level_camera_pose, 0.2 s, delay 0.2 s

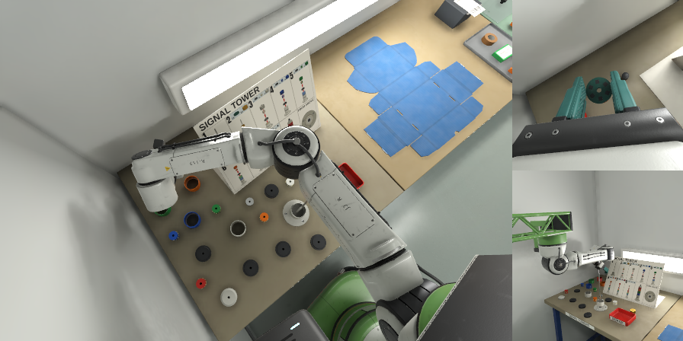R -257 751 305, -18 71 68, 97 0 25, 39. Base. Camera 860, 2 94 33, 100 -2 0
R436688326482571568597500525039 B500500500

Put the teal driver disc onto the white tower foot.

R450674318463571560585500553033
